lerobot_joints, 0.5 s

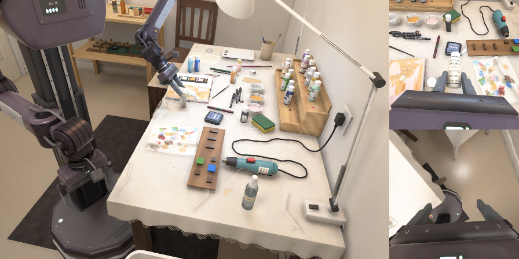R joints -9 0 -5 107 -11 -97 16, 403 -182 886, 0 0 -100, 0 -100 0, 110. L joints 3 82 -110 115 70 -32 -102, 176 420 877, 61 26 -75, 40 -92 0, 33. Torso joints 869. Base. Camera 907 -369 1491, -50 61 -61, 75 66 5
{"right_j1.pos": -9.4, "right_j2.pos": -0.5, "right_j3.pos": -4.9, "right_j4.pos": 106.5, "right_j5.pos": -11.1, "right_j6.pos": -97.1, "right_j7.pos": 15.8, "right_grip.pos": 100, "left_j1.pos": 2.7, "left_j2.pos": 82.3, "left_j3.pos": -110.4, "left_j4.pos": 114.6, "left_j5.pos": 69.8, "left_j6.pos": -32.2, "left_j7.pos": -101.6, "left_grip.pos": 30, "t1.pos": 869.4, "forward.pos": 0.0, "left.pos": 0.0, "turn_left.pos": 0.0}

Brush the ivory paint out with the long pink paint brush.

{"right_j1.pos": -9.4, "right_j2.pos": -0.5, "right_j3.pos": -4.9, "right_j4.pos": 106.8, "right_j5.pos": -11.1, "right_j6.pos": -97.3, "right_j7.pos": 15.8, "right_grip.pos": 100, "left_j1.pos": 3.7, "left_j2.pos": 66.5, "left_j3.pos": -110.9, "left_j4.pos": 95.4, "left_j5.pos": 69.7, "left_j6.pos": -35.8, "left_j7.pos": -95.9, "left_grip.pos": 28, "t1.pos": 868.1, "forward.pos": 0.0, "left.pos": 0.0, "turn_left.pos": 0.0}
